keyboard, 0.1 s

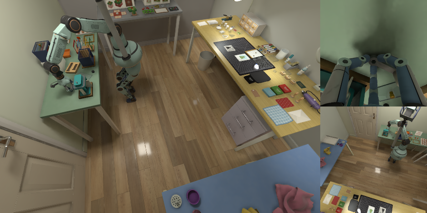R -797 924 733, -1 100 0, -29 0 96, 19, tips 0 -18 145, 16 9 145, -14 8 145. Base. Camera 1760, 1 86 51, 100 -1 0

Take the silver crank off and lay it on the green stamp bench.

> x15
